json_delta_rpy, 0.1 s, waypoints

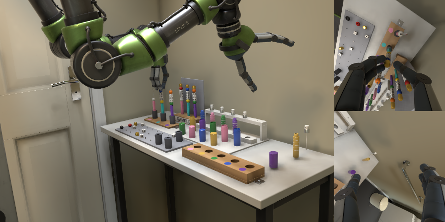R 578 -348 300, 78 -24 -58, 47 -39 79, 126, tips 0 -75 146, 12 74 147, -12 74 147. L 654 294 167, 0 0 -100, 93 37 0, 16, tips 0 17 146, 12 -16 147, -12 -16 147. Base. Camera -174 -952 416, 55 80 -24, 81 -58 -7

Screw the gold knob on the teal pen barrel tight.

{"right": {"position": {"x": -0.1, "y": -0.9, "z": -0.3}, "index": {"index_x": 0.0, "index_y": -0.1, "index_z": 0.0}, "middle": {"middle_x": 0.0, "middle_y": -0.1, "middle_z": 0.0}}, "left": {"position": {"x": -2.7, "y": 1.0, "z": 0.1}, "rotation": {"roll": 0.1, "pitch": 0.0, "yaw": 11.7}, "thumb": {"thumb_x": 0.0, "thumb_y": 0.5, "thumb_z": 0.2}, "index": {"index_x": 0.0, "index_y": 0.1, "index_z": 0.0}, "middle": {"middle_x": 0.0, "middle_y": 0.1, "middle_z": 0.0}}, "base": {"forward": 0.0, "left": -0.3, "turn_left": 0.0}}
